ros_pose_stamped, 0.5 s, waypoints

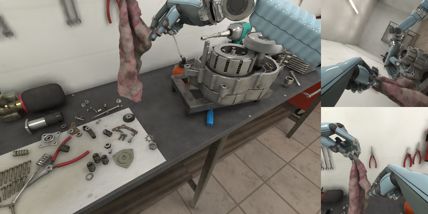R 619 -170 1198, 6 69 -73, 99 4 12, 0, tips 18 74 126, 19 89 126, 7 69 67, -9 64 58, -22 62 51. L 639 -93 1307, 45 -28 -84, -8 93 -36, 0, tips 18 -82 125, 17 -97 128, 6 -58 80, -9 -58 63, -21 -61 52. Head -19 41. Camera 126 -27 1357, 71 -24 -66, -32 -95 0
right_pose: {position: {x: 0.6192, y: -0.1699, z: 1.1976}, orientation: {x: -0.626, y: -0.686, z: -0.293, w: 0.226}}
right_gripper: {position: 0.0000}
right_thumb: {thumb_x: 0.0175, thumb_y: 0.0742, thumb_z: 0.1264}
right_index: {index_x: 0.0192, index_y: 0.0888, index_z: 0.1264}
right_middle: {middle_x: 0.0069, middle_y: 0.0687, middle_z: 0.0673}
right_ring: {ring_x: -0.0094, ring_y: 0.0645, ring_z: 0.0579}
right_little: {little_x: -0.0219, little_y: 0.0624, little_z: 0.0506}
left_pose: {position: {x: 0.6389, y: -0.0929, z: 1.3067}, orientation: {x: -0.080, y: 0.957, z: -0.167, w: 0.222}}
left_gripper: {position: 0.0000}
left_thumb: {thumb_x: 0.0180, thumb_y: -0.0821, thumb_z: 0.1255}
left_index: {index_x: 0.0174, index_y: -0.0969, index_z: 0.1281}
left_middle: {middle_x: 0.0058, middle_y: -0.0584, middle_z: 0.0802}
left_ring: {ring_x: -0.0095, ring_y: -0.0576, ring_z: 0.0632}
left_little: {little_x: -0.0211, little_y: -0.0612, little_z: 0.0524}
head: {pan: -0.325, tilt: 0.721}

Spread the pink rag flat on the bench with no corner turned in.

right_pose: {position: {x: 0.6651, y: -0.2060, z: 1.2139}, orientation: {x: -0.639, y: -0.717, z: -0.262, w: 0.092}}
right_thumb: {thumb_x: 0.0179, thumb_y: 0.0923, thumb_z: 0.1188}
right_index: {index_x: 0.0222, index_y: 0.0692, index_z: 0.1181}
right_middle: {middle_x: 0.0069, middle_y: 0.0682, middle_z: 0.0664}
right_ring: {ring_x: -0.0096, ring_y: 0.0649, ring_z: 0.0578}
right_little: {little_x: -0.0209, little_y: 0.0621, little_z: 0.0511}
left_pose: {position: {x: 0.6695, y: -0.0914, z: 1.2849}, orientation: {x: -0.228, y: 0.944, z: -0.183, w: 0.156}}
left_thumb: {thumb_x: 0.0194, thumb_y: -0.1023, thumb_z: 0.1164}
left_index: {index_x: 0.0224, index_y: -0.0730, index_z: 0.1185}
left_middle: {middle_x: 0.0064, middle_y: -0.0581, middle_z: 0.0750}
left_ring: {ring_x: -0.0099, ring_y: -0.0576, ring_z: 0.0628}
left_little: {little_x: -0.0207, little_y: -0.0609, little_z: 0.0527}
